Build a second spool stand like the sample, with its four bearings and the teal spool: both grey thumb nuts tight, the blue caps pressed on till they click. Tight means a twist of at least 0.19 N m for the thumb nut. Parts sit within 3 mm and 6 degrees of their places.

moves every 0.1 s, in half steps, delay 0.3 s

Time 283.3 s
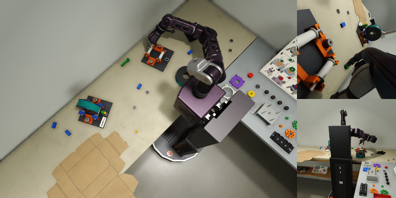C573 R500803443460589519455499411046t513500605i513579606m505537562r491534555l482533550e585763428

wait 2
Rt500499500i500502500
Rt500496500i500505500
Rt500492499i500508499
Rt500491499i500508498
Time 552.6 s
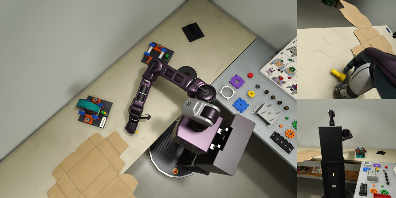C573 R475824299500600500461500408019t513518605i513561605m505537562r491534555l482533550e510755375

hold
Rt500505500i500496500
hold
Rt500505500i500496500
Rt500505500i500496500
Rt500504500i500496500
Rt500504500i500496500
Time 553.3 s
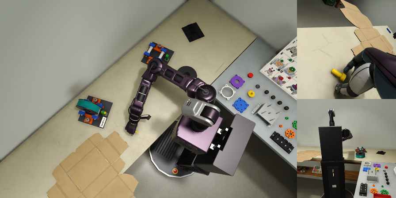C573 R475825298500600500461500408014t513521605i513559605m505537562r491534555l482533550e510755375

Rt500505500i500496500
Rt500505500i500495500
Rt500505500i500495500
Rt500503499i500497499
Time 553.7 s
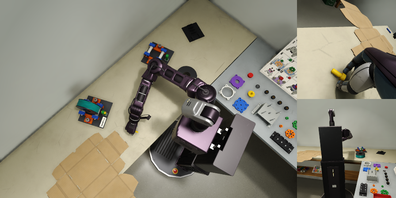C573 R475825299500600500461500408007t513526605i513555605m505537562r491534555l482533550e510755375

Rt500510496i501491496m500500499r500500499l501500499
Rt501517493i502484494m501500497r500500497l501500498
Rt502518493i503483494
Rm500500497l501500498
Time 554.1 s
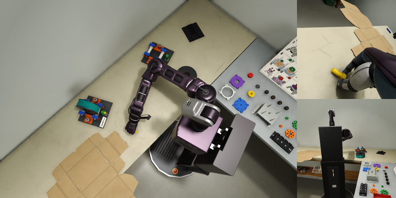C573 R475824299500600500461500408004t513528605i513553606m505537562r491534555l482533550e510755375

Rm500500497r500500498l501500498
Rr500500498
Ri502483493m500500497r500500498l500500498
hold
